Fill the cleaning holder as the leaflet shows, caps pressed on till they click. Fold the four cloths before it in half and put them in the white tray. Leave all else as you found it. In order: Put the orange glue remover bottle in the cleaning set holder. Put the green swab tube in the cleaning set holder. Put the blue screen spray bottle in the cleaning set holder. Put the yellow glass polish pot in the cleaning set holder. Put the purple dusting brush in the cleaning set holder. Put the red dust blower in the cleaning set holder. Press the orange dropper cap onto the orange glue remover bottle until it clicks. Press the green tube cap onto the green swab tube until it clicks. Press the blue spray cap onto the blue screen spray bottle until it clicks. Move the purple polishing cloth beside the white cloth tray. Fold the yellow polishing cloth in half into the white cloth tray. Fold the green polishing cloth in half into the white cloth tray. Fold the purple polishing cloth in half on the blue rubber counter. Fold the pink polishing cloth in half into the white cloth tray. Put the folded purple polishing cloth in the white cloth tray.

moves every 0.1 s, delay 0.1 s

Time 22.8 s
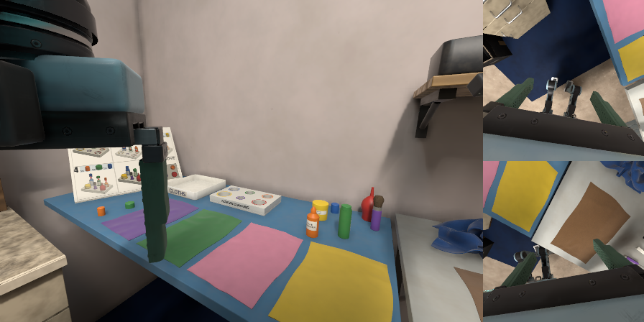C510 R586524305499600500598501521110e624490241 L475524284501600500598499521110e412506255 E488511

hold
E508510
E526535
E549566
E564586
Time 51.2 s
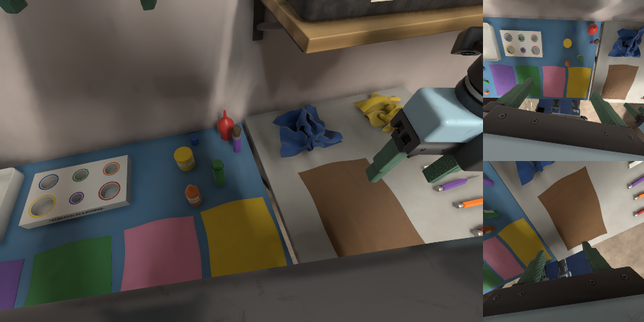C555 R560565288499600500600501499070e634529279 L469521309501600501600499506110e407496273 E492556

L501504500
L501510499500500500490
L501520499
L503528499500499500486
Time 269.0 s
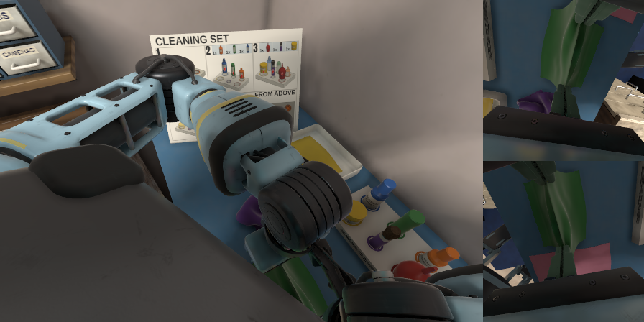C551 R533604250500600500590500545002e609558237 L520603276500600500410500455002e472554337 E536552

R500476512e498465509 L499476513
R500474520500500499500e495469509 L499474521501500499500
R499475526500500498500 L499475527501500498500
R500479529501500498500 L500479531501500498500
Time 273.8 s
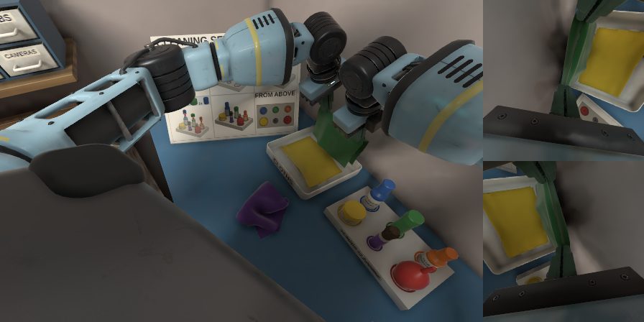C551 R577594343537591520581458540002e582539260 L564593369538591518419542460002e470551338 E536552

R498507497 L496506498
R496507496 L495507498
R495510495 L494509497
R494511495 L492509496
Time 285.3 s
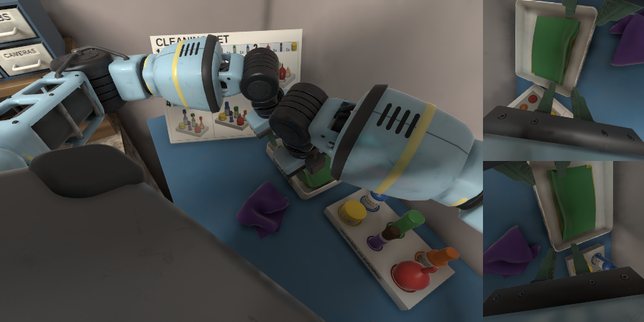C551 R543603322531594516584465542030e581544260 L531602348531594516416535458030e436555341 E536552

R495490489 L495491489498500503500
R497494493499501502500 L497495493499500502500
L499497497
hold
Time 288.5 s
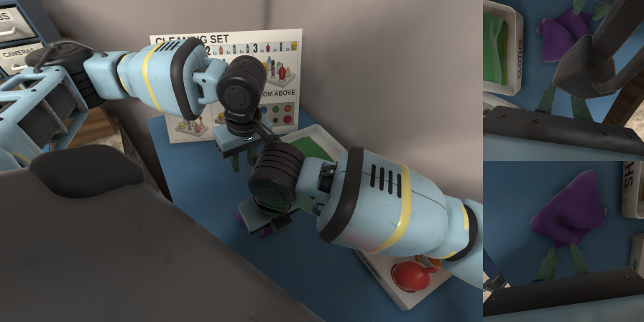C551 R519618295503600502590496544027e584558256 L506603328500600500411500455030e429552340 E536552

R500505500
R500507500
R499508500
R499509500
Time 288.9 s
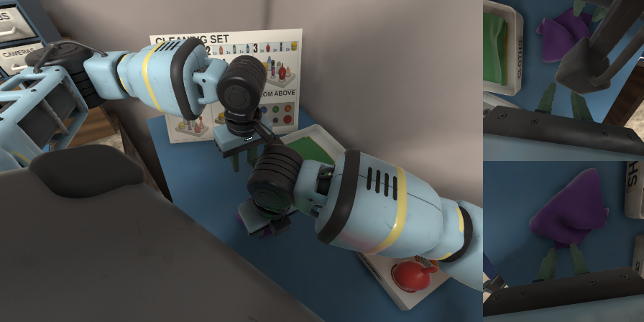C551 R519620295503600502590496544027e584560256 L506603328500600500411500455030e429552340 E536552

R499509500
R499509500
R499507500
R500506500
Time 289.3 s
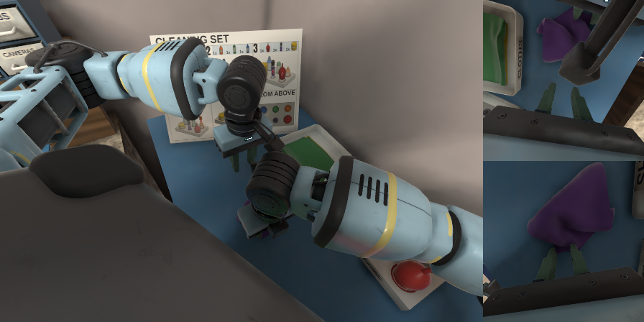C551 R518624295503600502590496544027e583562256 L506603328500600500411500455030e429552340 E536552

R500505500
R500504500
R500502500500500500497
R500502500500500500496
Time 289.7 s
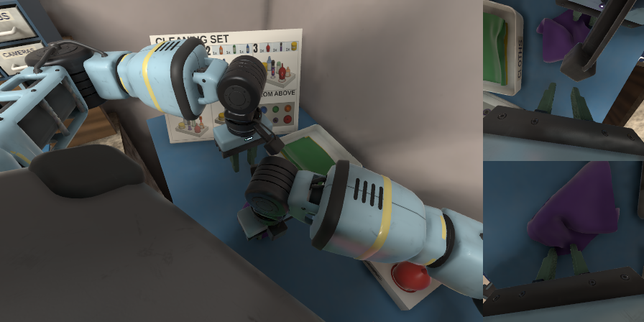C551 R518626295503600502589496544027e583563256 L506603328500600500411500455030e429552340 E536552

hold
R500502500500500500503
hold
hold
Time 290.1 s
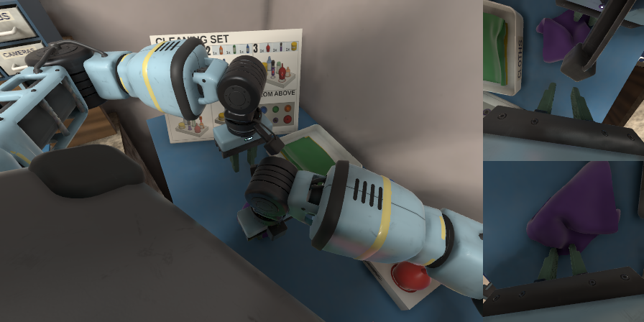C551 R518626295503600502589496545025e583563256 L506603328500600500411500455030e429552340 E536552

R500502500
hold
hold
hold
R500502500500500500495
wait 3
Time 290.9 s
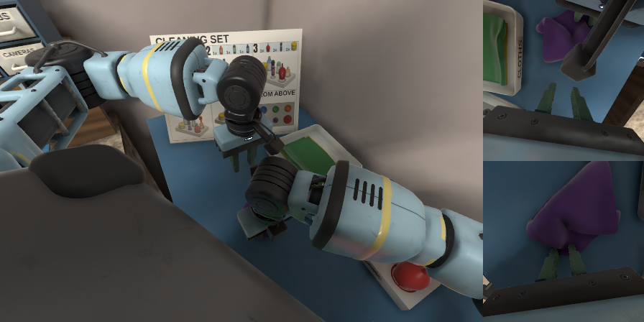C551 R518626295503600502589496545021e583563256 L506603328500600500411500455030e429552340 E536552

R501502500500500500497
hold
hold
hold
R500502500499500500497
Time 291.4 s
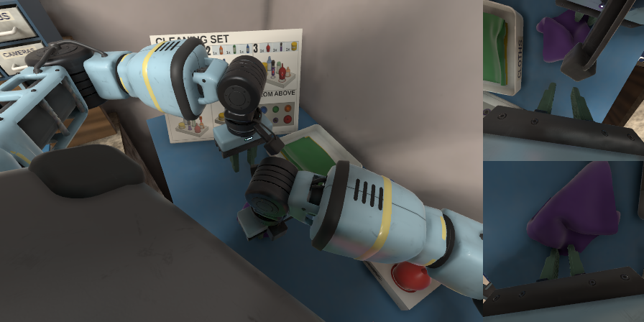C551 R518626295503600502589496545018e583563256 L506603328500600500411500455030e429552340 E536552

hold
hold
hold
R501502500500501500496
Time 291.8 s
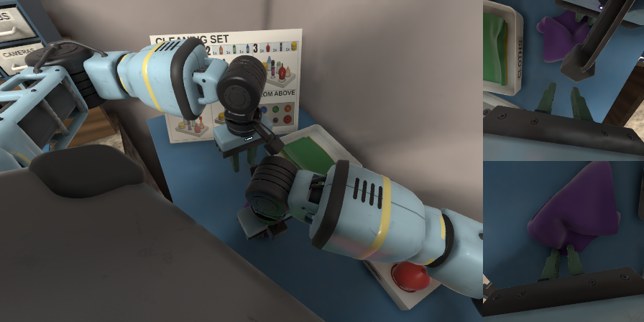C551 R518626295503600501589497545016e583563256 L506603328500600500411500455030e429552340 E536552

hold
R500502500500500500500
hold
R500502500500500500497
hold
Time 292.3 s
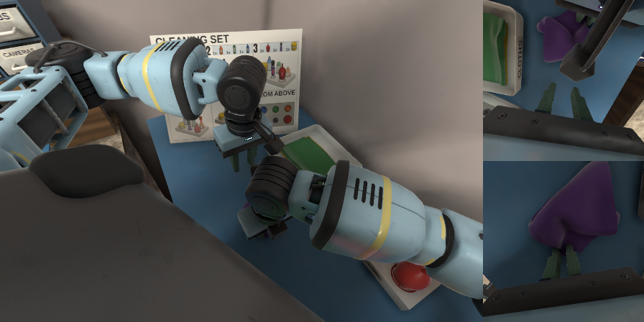C551 R518626295503600502589497545012e583563256 L506603328500600500411500455030e429552340 E536552

hold
hold
R501502500500500500497
hold
R500502500500500500505
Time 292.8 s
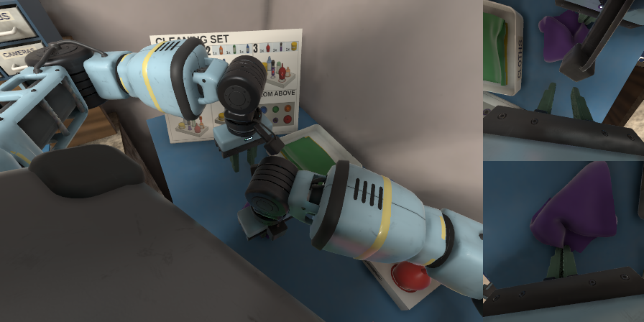C551 R518626295503600502589497545003e583563256 L506603328500600500411500455030e429552340 E536552

hold
R500502500500500500497
hold
hold
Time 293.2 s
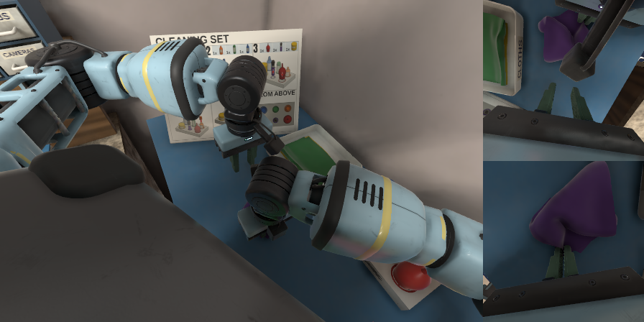C551 R518626295503600502589496545003e583563256 L506603328500600500411500455030e429552340 E536552

R500502499499500500505
hold
R500502500500500500495
hold
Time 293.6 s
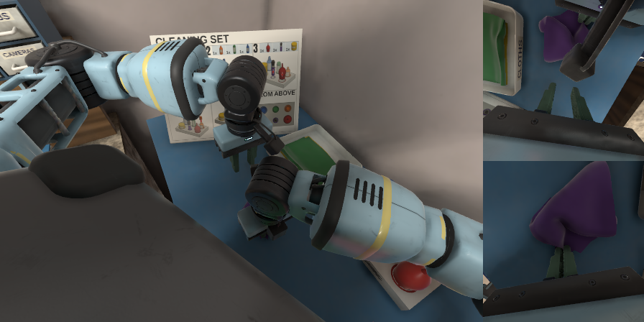C551 R518626295503600501589497545004e583563256 L506603328500600500411500455030e429552340 E536552

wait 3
R500501500
R500500500
R500497499
R500495499
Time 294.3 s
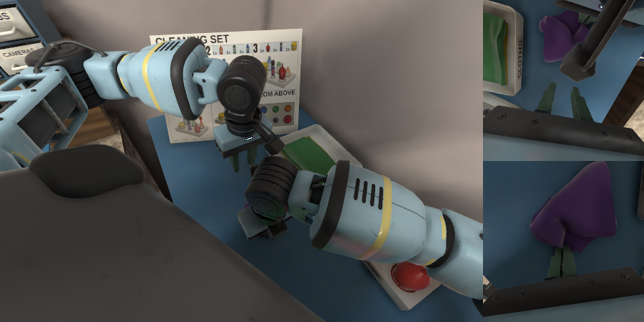C551 R518626295503600502589496545002e583563256 L506603328500600500411500455030e429552340 E536552

R501493499
R501491498
R501490497
R501491497
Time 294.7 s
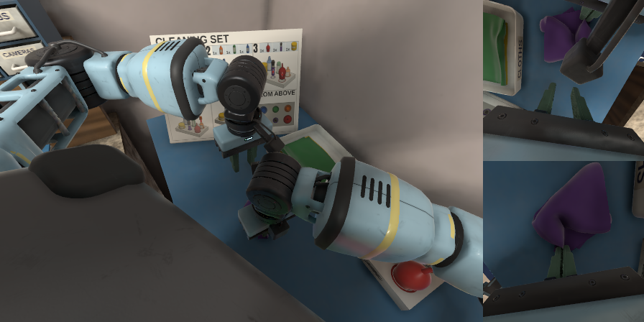C551 R518622294503600502589497545002e584562256 L506603328500600500411500455030e429552340 E536552

R501492495e504492500
R501492493
R502492490
R502492488
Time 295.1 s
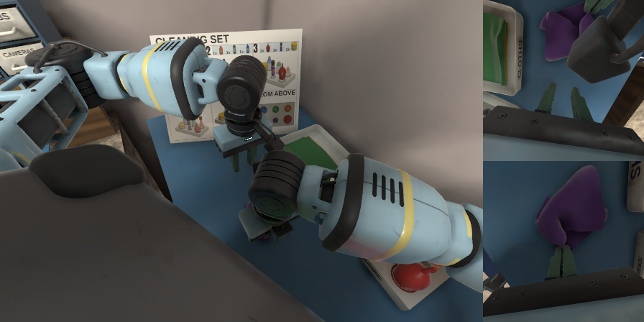C551 R519619292503600502589497545002e586559256 L506603328500600500411500455030e429552340 E536552

R503493486
R503494485
R502495485
R501496487
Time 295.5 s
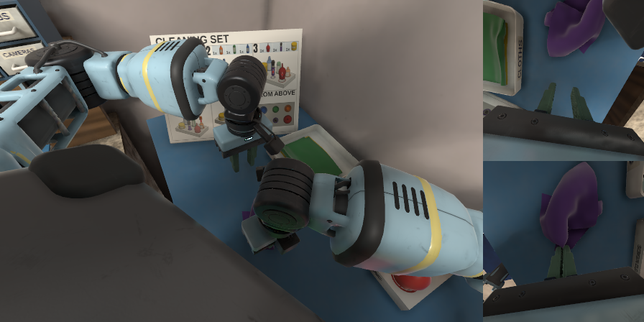C551 R520616286503600502589497545002e589558254 L506603328500600500411500455030e429552340 E536552

R502497491
R501498495
hold
hold
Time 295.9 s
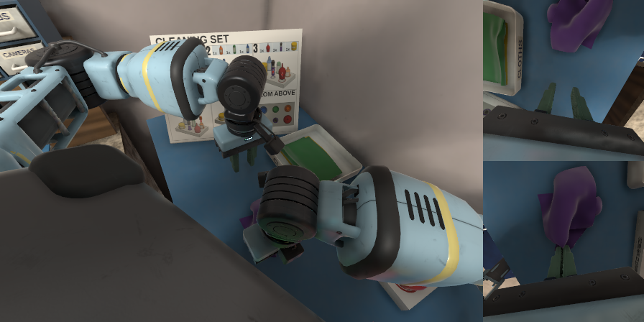C551 R520614282503600502589497545002e591558253 L506603328500600500411500455030e429552340 E536552

R500500500
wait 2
R500500498
R501501496
R501501493
R502501489
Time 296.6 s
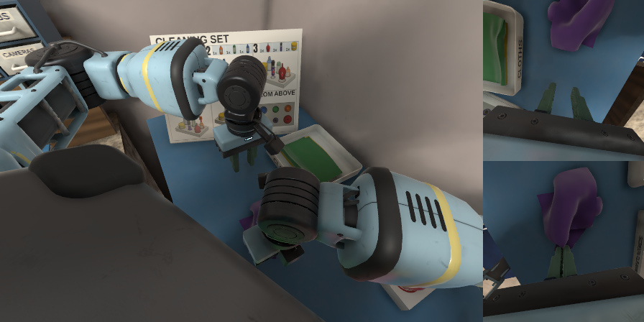C551 R521614282503600502589497545002e591558253 L506603328500600500411500455030e429552340 E536552

R503502485
R503502482
R503502481
R504503482
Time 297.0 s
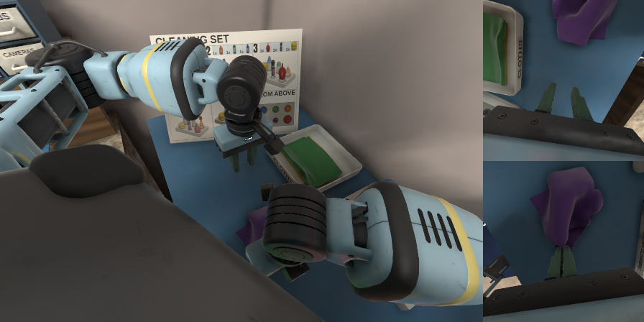C551 R522615275503600502589497545002e594559251 L506603328500600500411500455030e429552340 E536552

R504503483
R504503483
R504504482
R504504483
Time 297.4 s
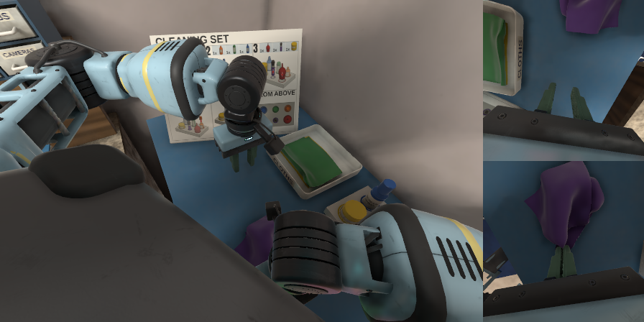C551 R523616269503600502589497545002e597560248 L506603328500600500411500455030e429552340 E536552

R504504484
R504505485
R503504487
R503503490e503499497
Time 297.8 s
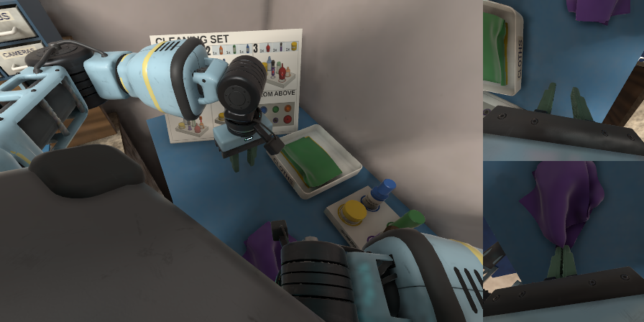C551 R525618260503600502589497545002e599562245 L506603328500600500411500455030e429552340 E536552

R502503494
R501502497
R500501498
R500500499
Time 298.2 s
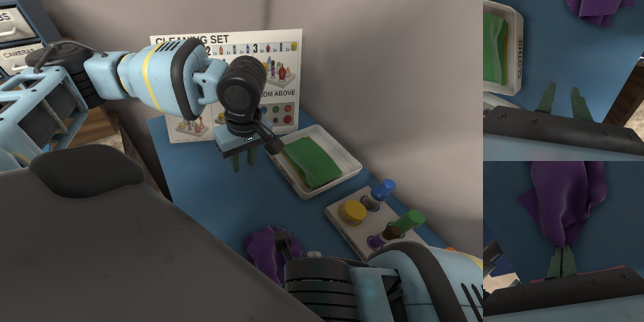C551 R526620257503600501589497545002e600562244 L506603328500600500411500455030e429552340 E536552

hold
hold
R500497501 L501500500
R500494503 L502500499498500499503
R499490505 L502499497496500498500
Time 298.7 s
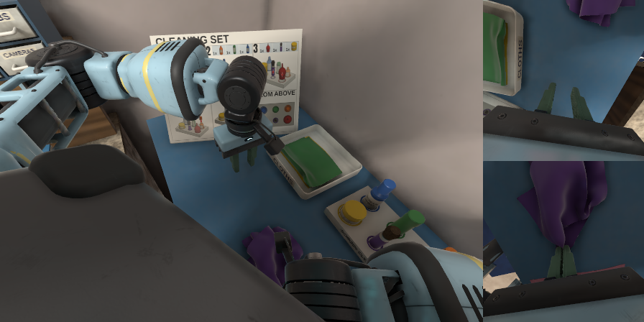C551 R526619257503600501589497545002e600562244 L506603328500600500411500455030e429552340 E536552

R498485508500500501500 L503499496495500498500
R499479511499500502500 L505498495494500497500
R500475513 L507498494493500496500
R500472514499500501500 L507497493492500496500
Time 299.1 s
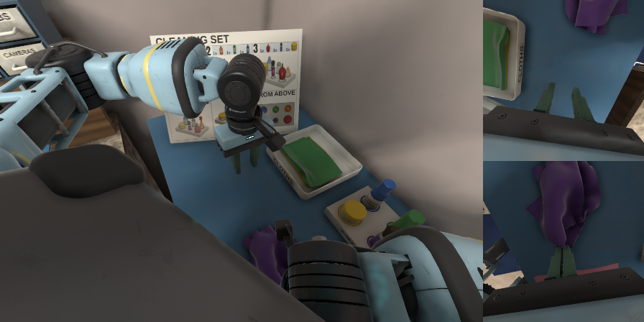C551 R525613261501600501589498545002e600559245 L507603326504600493411500455033e429552340 E536552

R500471515 L506497493491500495503
R501471516500500501500 L506497493491500495500
R502470517 L507498493491500495500
R503469519502500501500 L507498493491500496500
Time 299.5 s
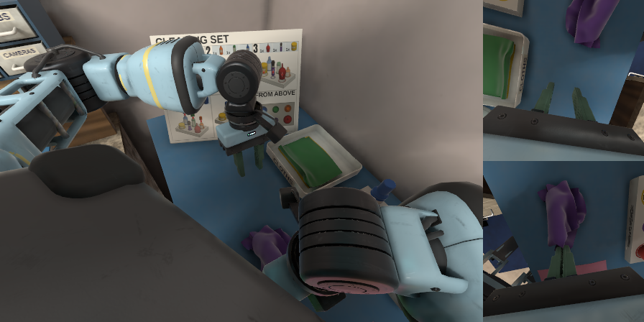C551 R526602266500600500589500545002e600552247 L510602323510598481411500455036e427554339 E536552

R503468520504500502500 L506497493491500496500
R504467521505500503500 L507496493491500495500
R505467522506500503500 L507497493492500495504
R505468522507500503500e504481497 L506497493492500496500
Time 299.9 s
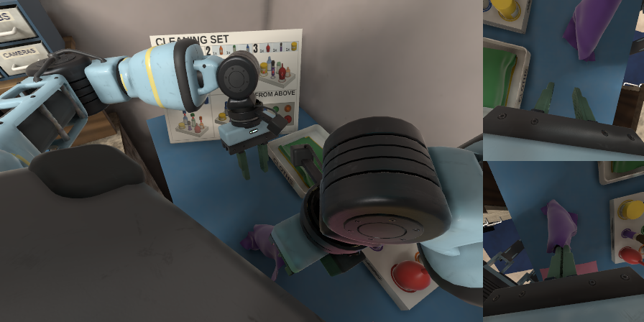C551 R527586276497600505589500545002e600544248 L513600320516593467410500455036e427556339 E536552

R505469520507500503500 L506497493491500496500e499500500
R505471517506500503500 L507497494491500495500e498503499
R505473515505500502500 L507496494491500495500e499505499
R504475513504500502500 L506496493491500495500
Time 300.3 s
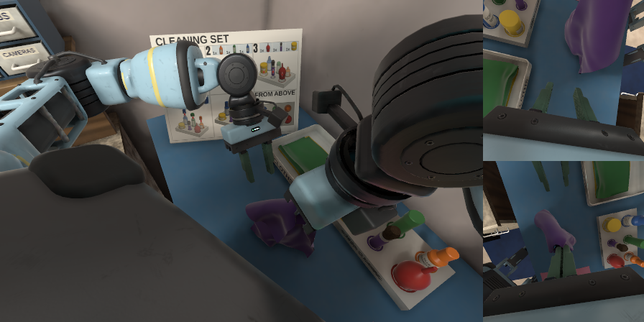C551 R529572284493599515589500545002e602537246 L516599317522586455410500456040e426557339 E536552

R503476511503500502500 L506496493492500495504
R503477510503500502500 L506496494492500496500
R503480509503500501500 L507497494492500496500
R502484507503500501500 L506497495493499496500
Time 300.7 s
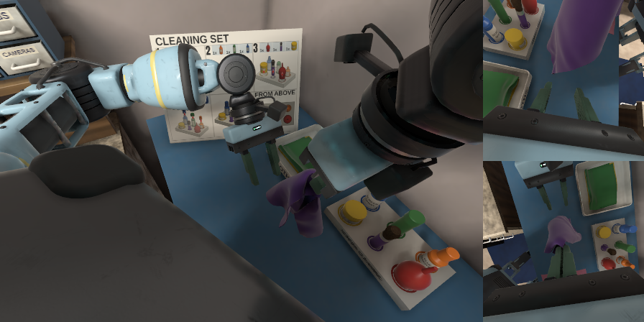C551 R531562289490598519589500545002e602532246 L518597314527579445410500456044e426559338 E536552

R502488505502500501500 L504498495494500497500
R501491503 L502498497496500498500
R501495501501500500500 L502499498497500499500
R500498500
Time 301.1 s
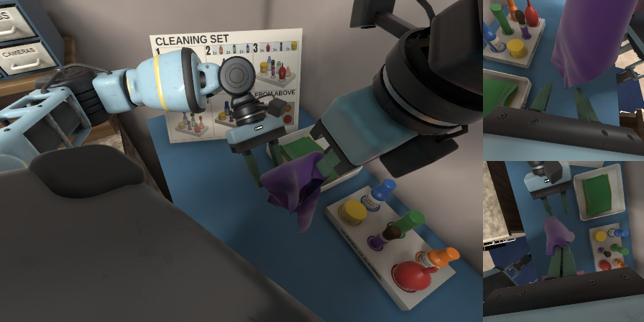C551 R532555292489597523589500545002e602529245 L520595312531572438411500455044e426561338 E536552

hold
hold
hold
hold
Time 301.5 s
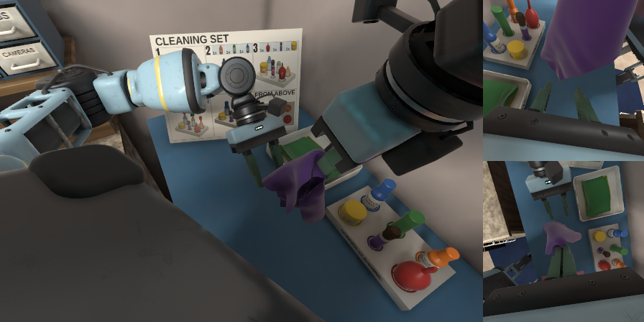C551 R532555292489597523589500545002e602529245 L521595312532571437411500455044e426562338 E536552

hold
hold
hold
hold
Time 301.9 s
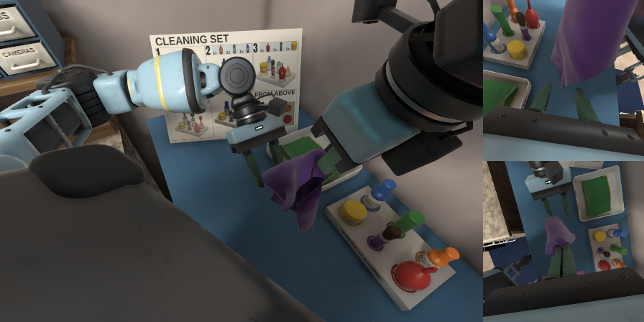C551 R532555292489597523589500545002e602529245 L521595312532571437411500455044e426562338 E536552

hold
hold
hold
hold
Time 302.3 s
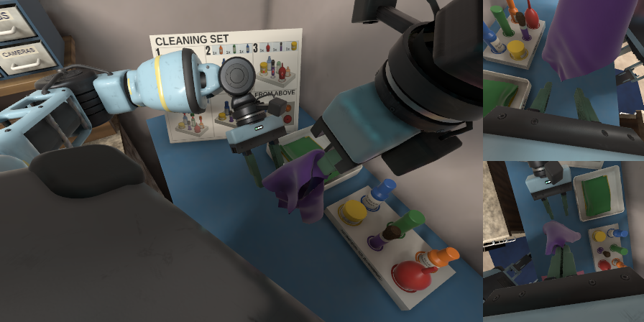C551 R532555292489597523589500545002e602529245 L521595312532571437411500455044e426562338 E536552

hold
hold
hold
hold
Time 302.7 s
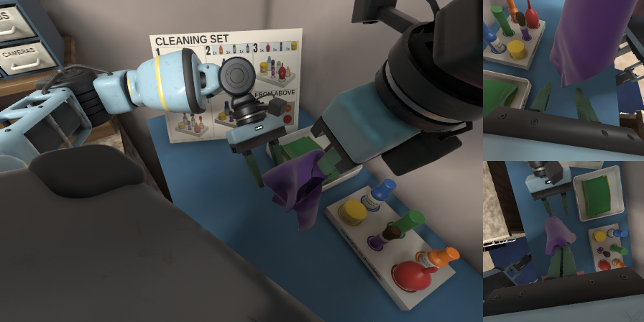C551 R532555292489597523589500545002e602529245 L521595312532571437411500455044e426562338 E536552

hold
hold
hold
hold
